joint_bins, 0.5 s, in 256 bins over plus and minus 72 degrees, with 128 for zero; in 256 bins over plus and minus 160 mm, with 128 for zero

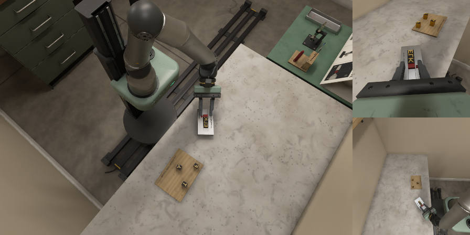R joints 24 16 62 142 102 -70 147, 403 28 910, 49 -63 -60, -79 -61 0, 34. Torso joints 416. Camera 518 -323 1790, -22 27 -94, 78 62 0

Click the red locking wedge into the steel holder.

145 86 134 125 162 153 89 78 128
